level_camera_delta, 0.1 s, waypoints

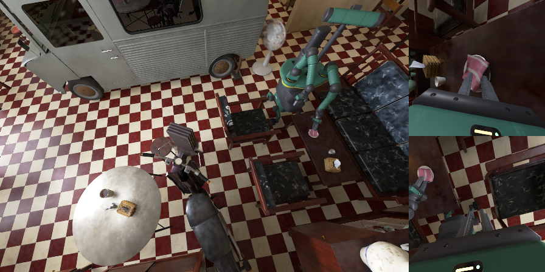R 943 1439 982, 0 100 0, -99 0 -13, 20. L 1309 1792 827, -5 71 -70, 6 71 71, 25. Base. Camera 2235, -5 92 40, 100 6 0

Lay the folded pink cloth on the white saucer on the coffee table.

R501500500500499500500 L500460530500500500500 B500500500
